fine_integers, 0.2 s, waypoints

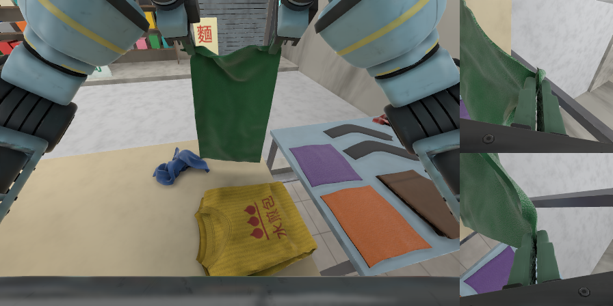R 616 -111 1311, 66 5 -75, 75 -6 66, 4. L 613 99 1309, 65 -6 -76, 76 5 65, 4. Base. Head 0 45. Camera 149 0 1397, 71 0 -71, 0 -100 0
61613,-11077,131057,18558,17851,7544,414,61258,9921,130950,17606,18095,5896,424,0,0,0,4,7851

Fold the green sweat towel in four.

59417,-11293,131649,18427,17894,7420,0,59064,10232,131427,17691,18091,6041,162,13,1,0,4,7863
